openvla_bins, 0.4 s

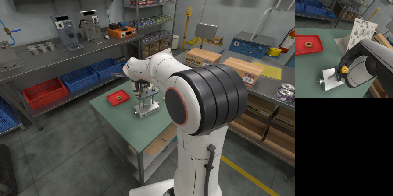R -60 -32 851, 0 74 68, 15 -67 73, 19, tips 20 46 176, 33 82 176, 8 91 178, -14 61 80, -31 59 72. Base. Head -13 42. Camera 743, 0 -74 -67

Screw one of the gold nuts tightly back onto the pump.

128 127 128 128 128 128 40 121 94 142 130 141 133 128 149 137 128 128 128 128 128 128 128 128 128 128 128
